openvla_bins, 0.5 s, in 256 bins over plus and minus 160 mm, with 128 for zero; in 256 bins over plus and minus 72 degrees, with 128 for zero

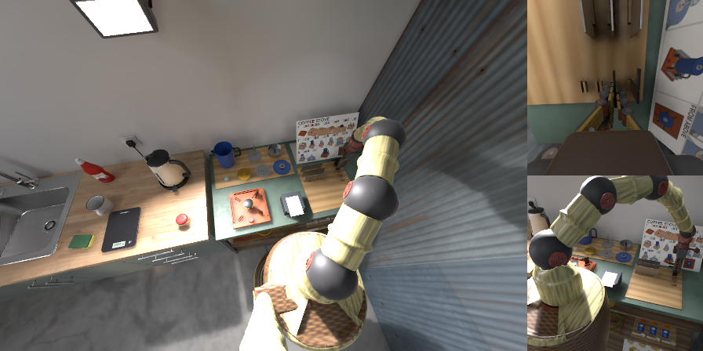R 508 -70 1161, 0 50 87, -22 -84 49, 3. Base. Camera 1896, 0 -50 -87

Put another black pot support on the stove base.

115 102 68 129 132 134 0 128 128 128
